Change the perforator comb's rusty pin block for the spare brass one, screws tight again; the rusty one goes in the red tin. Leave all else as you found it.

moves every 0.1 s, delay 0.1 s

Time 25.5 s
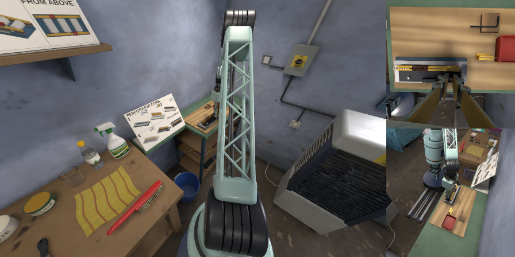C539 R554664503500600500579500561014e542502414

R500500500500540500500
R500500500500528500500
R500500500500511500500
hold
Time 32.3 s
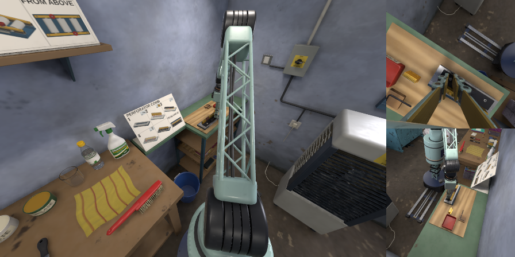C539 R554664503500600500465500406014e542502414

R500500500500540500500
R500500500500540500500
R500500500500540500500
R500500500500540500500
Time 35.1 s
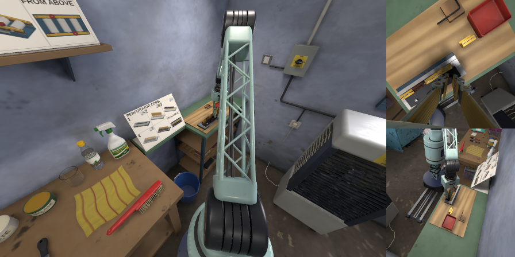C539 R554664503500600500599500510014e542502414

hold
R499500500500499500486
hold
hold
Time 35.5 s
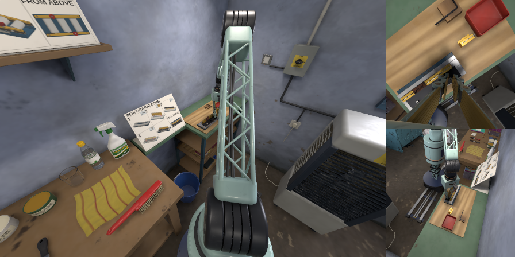C539 R554664503500600500600500510009e542502414

hold
R500500500500499500500
R500500500500487500500
R500500500500470500500
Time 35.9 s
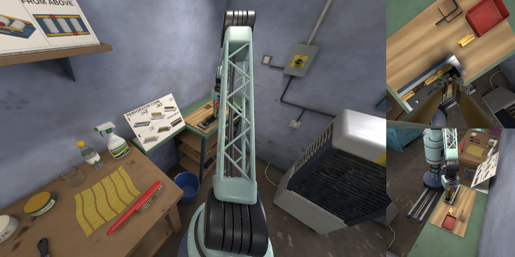C539 R554664503500600500599500513008e542502414

R500500500500461500500
R500500500500460500500
R500500500500460500500
R500500500500460500500
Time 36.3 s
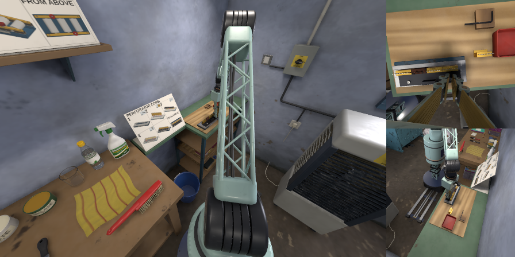C539 R554664503500600500576500565009e542502414

R500500500500460500500
R500500500500460500500
R500500500500460500500
R500500500500460500500
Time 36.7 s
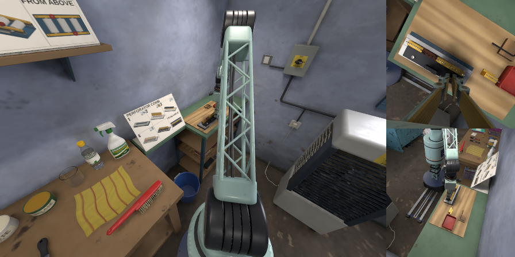C539 R554664503500600500524500597009e542502414

R500500500500460500500
R500500500500460500500
R500500500500460500500
R500500500500460501500
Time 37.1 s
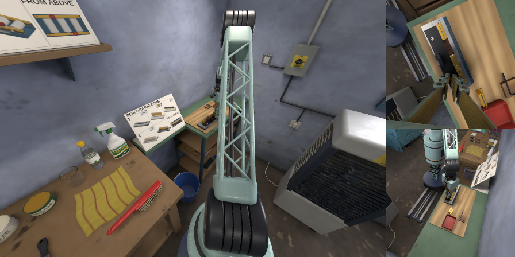C539 R554664503500600500464500593009e542502414

R500500500500460501500
R500500500500460500500
R500500500500459499500
R500500500500460499500
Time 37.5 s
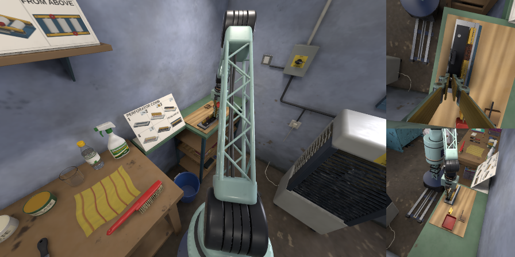C539 R554664503500600500416500555009e543502414

R500500500500460500500
R500500500500460500500
R500500500500460500500
R500500500500460500500
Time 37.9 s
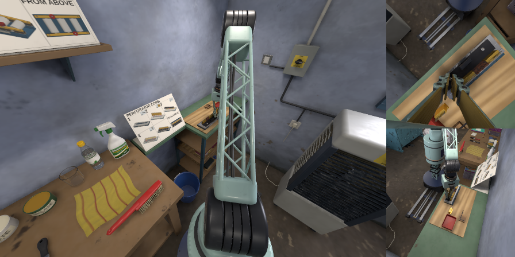C539 R554664503500600500400500496009e542502414

R500500500500460500500
R500500500500460500500
R500500500500460500500
R500501500500460500500
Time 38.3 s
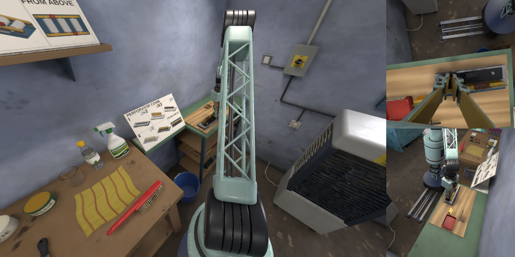C539 R554664503500600500421500439008e542502414

R500501500500460500500
R500501500500460500500
R500501500500460500500
R500501500500460500500
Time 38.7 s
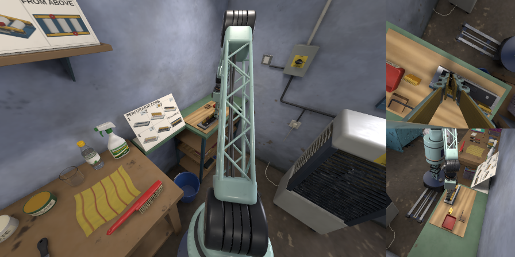C539 R554664503500600500471500404008e542502414

R500501500500460500500
R500501500500460500500
R500501500500460500500
R500501500500460500500
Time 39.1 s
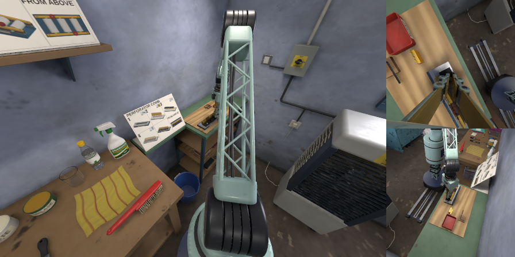C539 R554663503500600500532500405008e542502414

R500501500500459500500
R500501500500459500500
R500501500500460500500
R500501500500464500500
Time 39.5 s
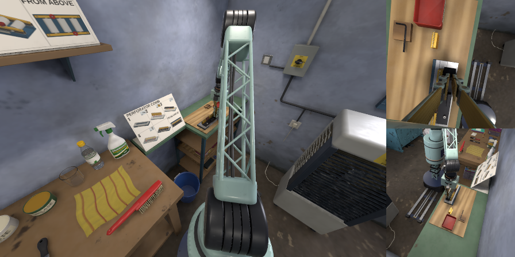C539 R554663503500600500581500442008e542502414

R500501500500479500500
hold
R500501500500500500500
hold
R500501500500500500510
R500501500500500500505
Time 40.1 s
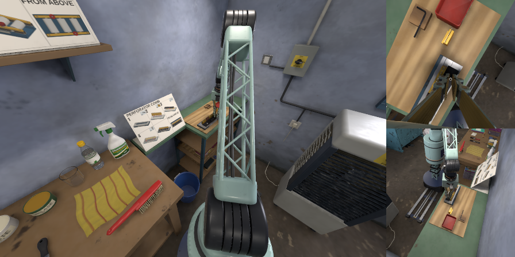C539 R554663503500600500594500465008e542502414

hold
hold
R500500500500505500500
R500500500500519500500
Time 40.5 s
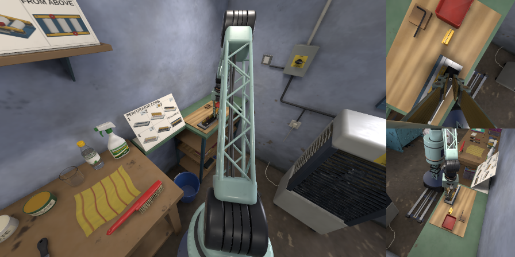C539 R554664503500600500593500464014e542502414

R500500500500534500500
R500500500500540500500
R500500500500540500500
R500500500500540500500
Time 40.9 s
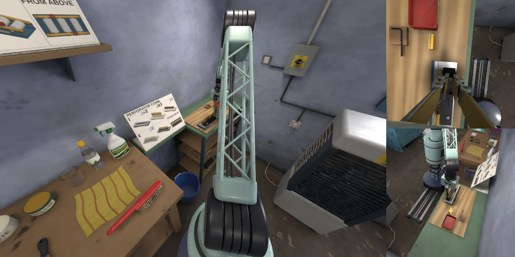C539 R554664503500600500565500424014e542502414

R500500500500541500500
R500500500500540500500
R500500500500540500500
R500500500500540500500
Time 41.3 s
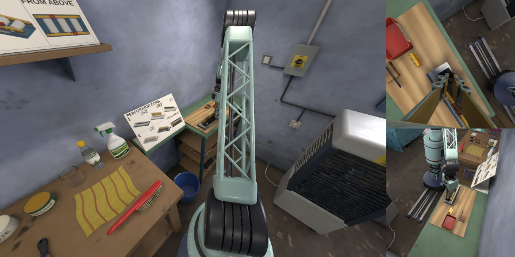C539 R554664503500600500509500400014e542502414

R500500500500540500500
R500500500500540500500
R500500500500540500500
R500500500500540500500
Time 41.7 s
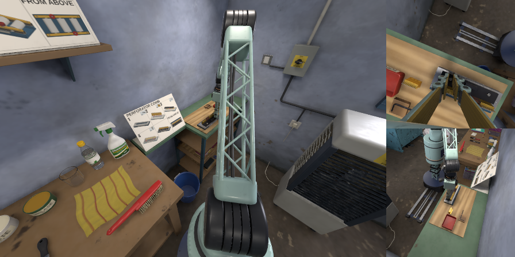C539 R554664503500600500450500414014e542502414

R500500500500540500500
R500500500500540500500
R500500500500540500500
R500500500500541500500
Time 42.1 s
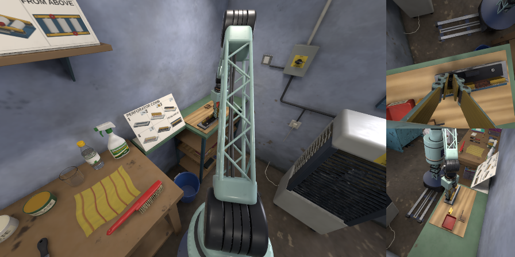C539 R554664503500600500409500459014e542502414

R500500500500540500500
R500500500500540500500
R500500500500540500500
R500500500500540500500
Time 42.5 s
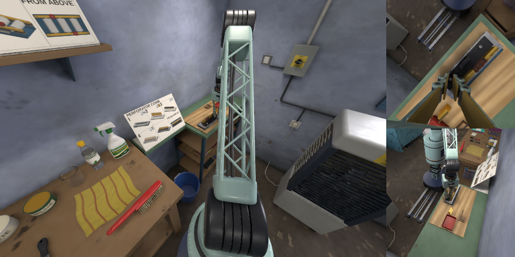C539 R554664503500600500402500520014e542502414

R500500500500540500500
R500500500500540501500
R500500500500540501500
R500500500500540500500
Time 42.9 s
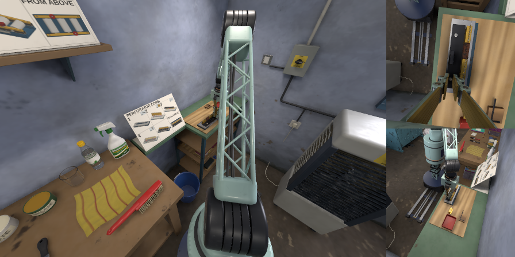C539 R554664503500600500431500573014e542502414

R499500500500540500500
R499500500500540500500
R500500500500540500500
R500500500500540500500
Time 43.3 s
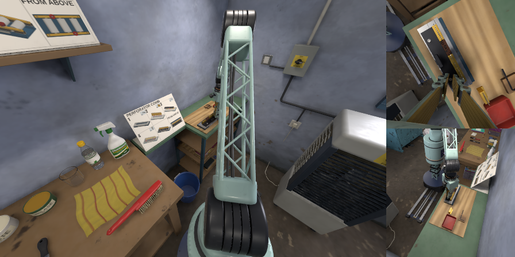C539 R554664503500600500486500599014e542502414

R500500500500540500500
R500500500500540500500
R500500500500541500500
R500500500500541500500
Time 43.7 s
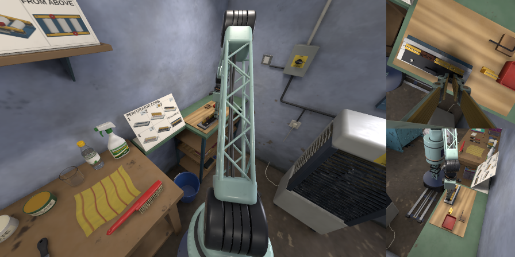C539 R554664503500600500546500589014e542502414

R500500500500540500500
R500500500500540500500
R500500500500540500500
R500500500500540500500
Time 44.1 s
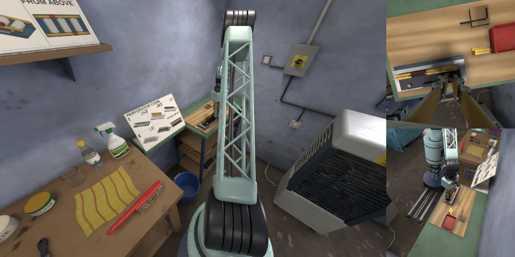C539 R554664503500600500589500545014e542502414

R500500500500532500500
R500500500500516500500
hold
hold
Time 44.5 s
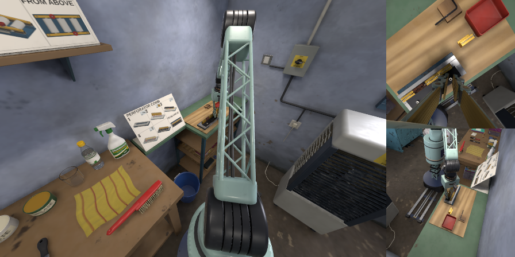C539 R554664503500600500600500509014e542502414

R500500500500499500486
hold
R500500500500500500500
hold
